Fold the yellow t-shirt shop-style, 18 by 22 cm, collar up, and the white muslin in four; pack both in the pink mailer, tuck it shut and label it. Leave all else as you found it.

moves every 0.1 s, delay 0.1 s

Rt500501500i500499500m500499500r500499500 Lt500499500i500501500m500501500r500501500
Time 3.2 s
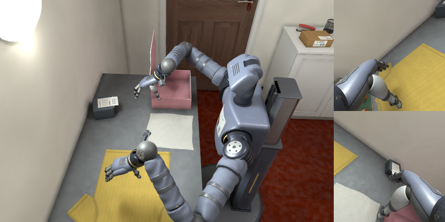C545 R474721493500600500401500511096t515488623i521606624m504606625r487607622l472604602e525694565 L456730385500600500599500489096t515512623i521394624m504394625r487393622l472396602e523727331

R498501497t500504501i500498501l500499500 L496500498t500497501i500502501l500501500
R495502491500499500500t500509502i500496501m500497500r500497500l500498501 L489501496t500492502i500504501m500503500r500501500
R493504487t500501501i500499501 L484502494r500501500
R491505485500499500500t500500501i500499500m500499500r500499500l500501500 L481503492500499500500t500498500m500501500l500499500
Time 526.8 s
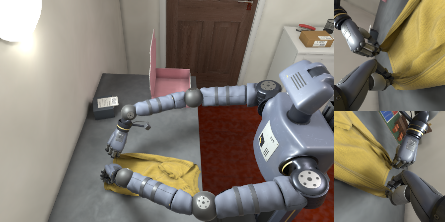C545 R439754429469594514480508402000t516544621i521558625m504557624r487555622l472557609e530702473 L436759393452587492514499401000t513455624i520446627m504451625r488453622l473451609e531705341

R500500495507501501500 L501497490503501498500
R500500496507501501500 L501498490503501498500
R500500495507501501500 L501499490503500499500
R499501494507500502500 L501500489504500499500
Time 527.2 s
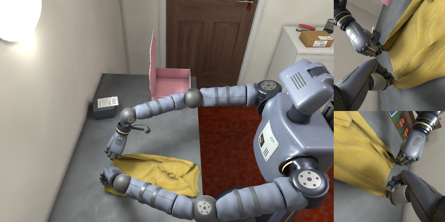C545 R439754427468592525478518404000t516544621i521558625m504557624r487555622l472557609e530701469 L437758390454589497513503401000t513455624i520446627m504451625r488453622l473451609e531706337

R499502492508500503500 L501500488504500499500
R500503492508501503500 L500500488504500498500
R500504492507500503500 L500500489504500498500
R499505493507500502500 L501500490504500499500
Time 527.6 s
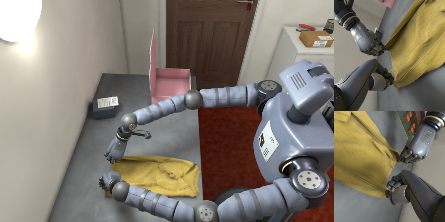C545 R439755424465587535477528407000t516544621i521558625m504557624r487555622l472557609e529700466 L437758384455590502513509401000t513455624i520446627m504451625r488453622l473451609e532707333

R499505493506500501500 L501500489503500499500
R499504492505500500500 L501500489503501499500
R500505494504500499500 L500500490502501499500
R500505495504500499500 L500501491502500499500
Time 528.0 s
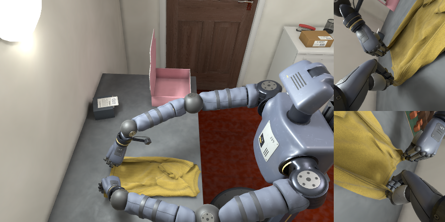C545 R438757422464583542476536410000t516544621i521558625m504557624r487555622l472557609e529699459 L437759380457590507512514402000t513455624i520446627m504451625r488453622l473451609e533709331

R499506495503500499500 L500502492502500499500
R499506494503500499500 L500504491
R500507494503500500500 L500503492501500500500
R500506495502500500500 L501504492501500500500
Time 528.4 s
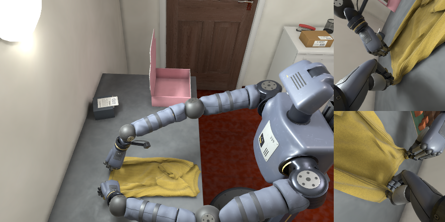C545 R438760419465581546477541412000t516544621i521558625m504557624r487555622l472557609e529699451 L437760376458590509513516402000t513455624i520446627m504451625r488453622l473451609e533709330

R500506497502500500500 L501504493501500500500
R500504498
hold
L500500500
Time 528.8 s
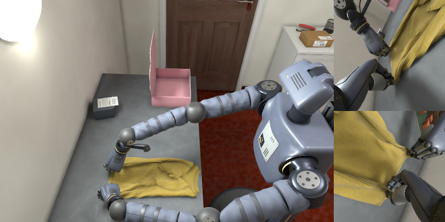C545 R438762418465580548477543413000t516544621i521558625m504557624r487555622l472557609e530699445 L437761374458590510513517402000t513455624i520446627m504451625r488453622l473451609e534710329

hold
hold
R499499498498500500500
R499498496497499501500
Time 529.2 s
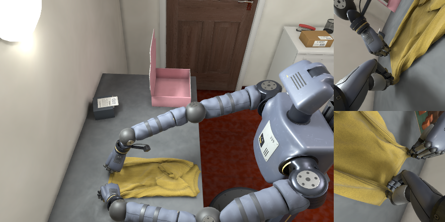C545 R438762418465580548477542412000t516544621i521558625m504557624r487555622l472557609e530699445 L437761374458590510513517402000t513455624i520446627m504451625r488453622l473451609e534710329

R499498495497499502500
R498499496497500502500
R498500495497500502500
R498501495498499502500
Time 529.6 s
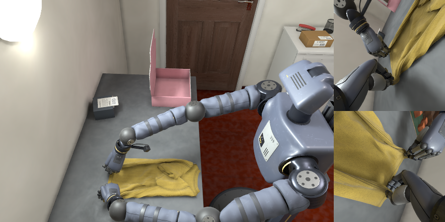C545 R437761416463582544477537410000t516544621i521558625m504557624r487555622l472557609e530700447 L437761374458590510513517402000t513455624i520446627m504451625r488453622l473451609e534710329

R498503496498499502500
R499503497
R500502498
hold
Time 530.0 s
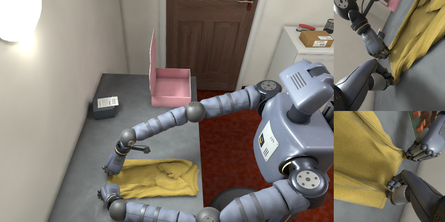C545 R437762414461582542477535409000t516544621i521558625m504557624r487555622l472557609e530701447 L437761374458590510513517402000t513455624i520446627m504451625r488453622l473451609e534710329

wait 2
Rt501509497
Rt500508497
Rt500507497i500494498m501499500
Rt500503499i500495499m500500501r500501500l500501500
Rt499495501i500499500m500502501r500504500l500504500
Rt499489503i500502501m500503501r500506500l500506500
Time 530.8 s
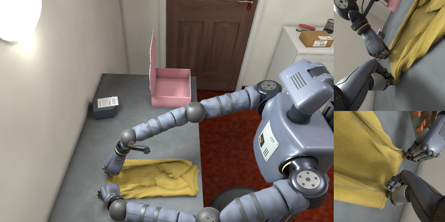C545 R437762414461582542477535409000t516544622i521558625m504558625r487556622l472558609e530701446 L437761374458590510513517402000t513455624i520446627m504451625r488453622l473451609e534710329

Rt499489503
hold
R500499499t500495500i500504500m500503500r500504500l500503500
Rt500496500m500503500l500503500
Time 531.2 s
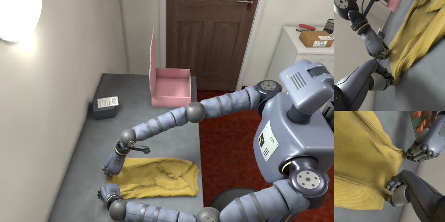C545 R437762414461582542477535409013t515533625i521560626m504561625r487561622l472563609e530701446 L437761374458590510513517402000t513455624i520446627m504451625r488453622l473451609e534710329

hold
Rt500499500
Rt500497500i500503500m500503500r500503500l500503500
R500499501
hold
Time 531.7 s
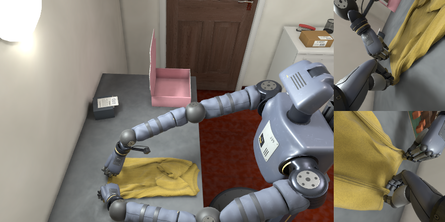C545 R437762414461582542477535409020t515530625i521564626m504564625r487565622l472567609e530701446 L437761374458590510513517402000t513455624i520446627m504451625r488453622l473451609e534710329

R500499500
Rt500498500i500503500m500503500r500502500l500503500
R500498500t500498500
R499495501498501501500t500497500i500503500m500503500r500503500l500503500
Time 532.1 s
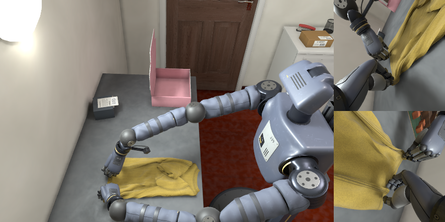C545 R437762414461582542477535409026t515526625i521568626m504568625r487568622l472570609e530701446 L437761374458590510513517402000t513455624i520446627m504451625r488453622l473451609e534710329

R496484504494502501500t500497500i500502500m500502500l500502500
R493475508490504501500i500502500m500502500r500502500l500502500
R495475509488506501500e496491529
R499482510489507500500t500498500m500501500r500502500l500502500
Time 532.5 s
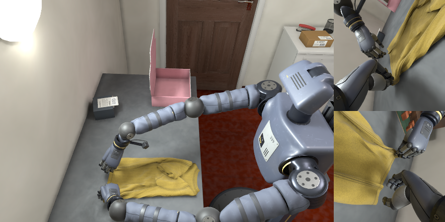C545 R434754416461585534472525407032t515524625i521571626m504570625r487571622l472573609e529699452 L437761374458590510513517402000t513455624i520446627m504451625r488453622l473451609e534710329

R501485512490508499500r500501500l500501500
R501486512490509498500i500501500m500501500r500501500l500501500
R501487514490511498500
R502488516490512497500
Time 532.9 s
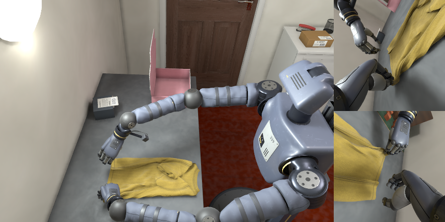C545 R435748420467591525460511409034t514522625i521571626m504571625r487572622l472574609e528697465 L437761374458590510513517402000t513455624i520446627m504451625r488453622l473451609e534710329

R502489518490512496500
R502490518490513496500
R503492519490513497500
R503494520490513496500r500501500l500501500
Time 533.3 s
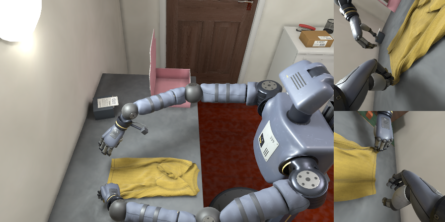C545 R436743428476596517444500417035t514522625i521572626m504572625r487572622l472574609e530697475 L437761374458590510513517402000t513455624i520446627m504451625r488453622l473451609e534710329

R503495521491514496500
R503496521491514496500
R504497521491514496500
R504498519491513496500
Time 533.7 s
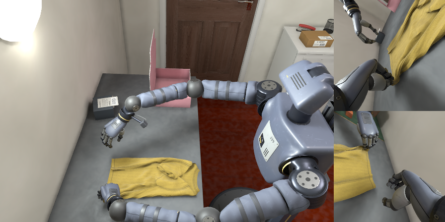C545 R437741437484598507427493432035t514522625i521572626m504572625r487573622l472575609e532698484 L437761374458590510513517402000t513455624i520446627m504451625r488453622l473451609e534710329

R503499512495508497500
R501500504
R500500500500500500500
R500500499
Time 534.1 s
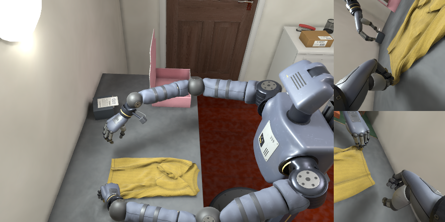C545 R439741441488599502421492440035t514522625i521572626m504572625r487573622l472575609e534699489 L437761374458590510513517402000t513455624i520446627m504451625r488453622l473451609e534710329

hold
hold
L500497501499500499500
L499493502497500499500
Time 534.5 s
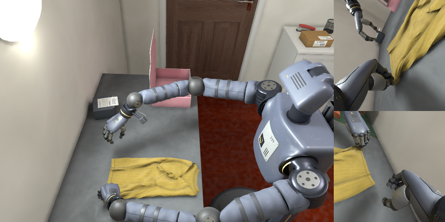C545 R439741441488599502421491439035t514522625i521572626m504572625r487573622l472575609e534699489 L437761374458590510513517402000t513455624i520446627m504451625r488453622l473451609e534710329

L498491503495500500500
L499491504494500500500
L499490505494500500500
L499491506493500501500
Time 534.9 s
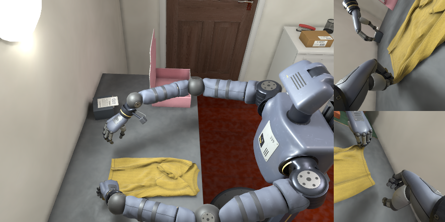C545 R439741440488599502421491439035t514522625i521572626m504572625r487573622l472575609e534699489 L437757375458591503513509401000t513455624i520446627m504451625r488453622l473451609e533707330

L499491506493500501500e498488501
L500491507493499501500
L499490508493499501500
L500491509493499501500
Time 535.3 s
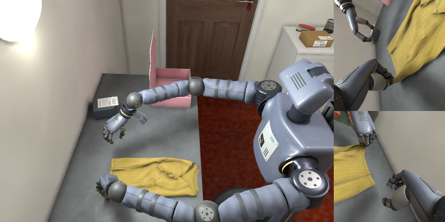C545 R439741440488599502421491439035t514522625i521572626m504572625r487573622l472575609e534699489 L436753378457590493514499401000t513455624i520446627m504451625r488453622l473451609e531702331

L500492511493498501500
L500493511493498502500
L500495512492499502500
L500498512492500502500
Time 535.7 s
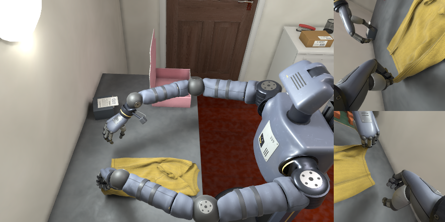C545 R439741440488599502421491439035t514522625i521572626m504572625r487573622l472575609e534699489 L436750382456588482516488402000t513455624i520446627m504451625r488453622l473451609e530698334

L500500512492501502500
L500502512492501503500
L500504512492501503500
L501504513492501502500
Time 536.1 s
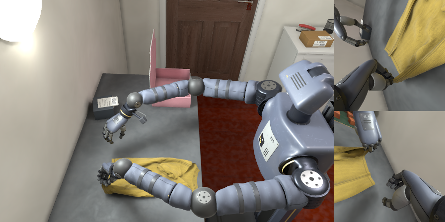C545 R439741440488599502421491439035t514522625i521572626m504572625r487573622l472575609e534699489 L436750387452583472516477404000t513454624i520446627m504451625r488453622l473451609e529696339

L501505512493501502500
L500505512495501502500
L500505510496500502500
L500506509497500502500
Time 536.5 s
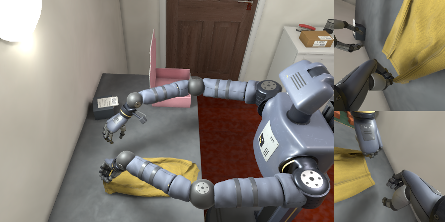C545 R439741441488599502421491439035t514522625i521572626m504572625r487573622l472575609e534699489 L436752392450579465515468406000t513454624i520446627m504451625r488453622l473451609e529696346

L500507508497501501500
L501507508497501501500
L501508508
L500508507498500501500
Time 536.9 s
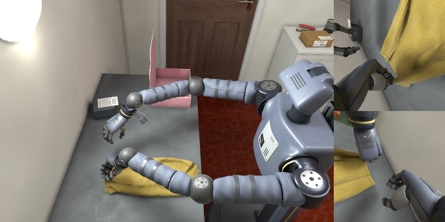C545 R439741441488599502421491439035t514522625i521572626m504572625r487573622l472575609e534699489 L436755395448576462515464408000t513454624i520446627m504451625r488453622l473451609e529697351

L500508506
L500509506499500500500
L500509505499500500500
L500508505
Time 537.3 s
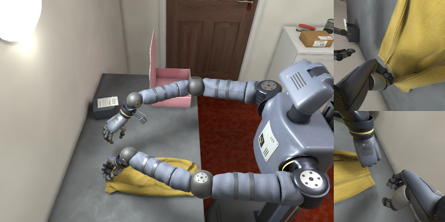C545 R439741440488599502421491439035t514522625i521572626m504572625r487573622l472575609e534699489 L436759398448576460515463409000t513454624i520446627m504451625r488453622l473451609e530699357

L500505503
hold
hold
hold
L501501501501501501500
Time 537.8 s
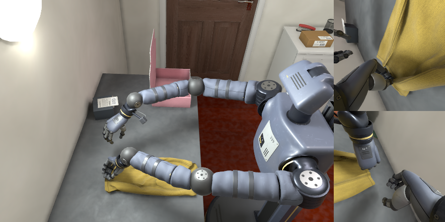C545 R439741440488599502421491439035t514522625i521572626m504572625r487573622l472575609e534699489 L436761399448575460515462409000t513454624i520446627m504451625r488453622l473451609e530700360

L501502503502501501500
L500502503503500501500
L500501504503500501500
L501501504503500501500
